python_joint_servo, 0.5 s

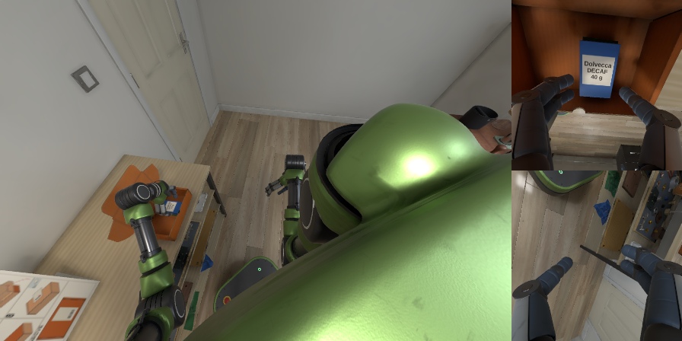R joints 44 -8 113 -5 -103 -115, 343 -384 804, 20 54 -82, 28 77 57, 68, tips 0 -43 146, 12 42 147, -12 41 146. L joints -15 15 99 20 -79 150, 574 48 879, 0 0 -100, 68 -73 0, 63, tips 0 41 145, 12 -40 147, -12 -40 147. Torso joints 609. Base. Camera 88 -47 1603, 44 -36 -82, -64 -77 0
right.servo_j([0.767, -0.132, 1.971, -0.080, -1.797, -2.009])
right.gripper.move(0.068)
right.move_thumb(0.000, -0.043, 0.146)
right.move_index(0.012, 0.042, 0.147)
right.move_middle(-0.012, 0.041, 0.146)
left.servo_j([-0.264, 0.257, 1.734, 0.357, -1.385, 2.625])
left.gripper.move(0.063)
left.move_thumb(0.000, 0.041, 0.145)
left.move_index(0.012, -0.040, 0.147)
left.move_middle(-0.012, -0.040, 0.147)
torso.move(0.609)
base.move(0.000, 0.000, 0.000)

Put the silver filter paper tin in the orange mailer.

right.servo_j([0.767, -0.133, 1.972, -0.080, -1.797, -2.010])
left.servo_j([-0.241, 0.199, 1.924, 0.383, -1.572, 2.270])
left.gripper.move(0.065)
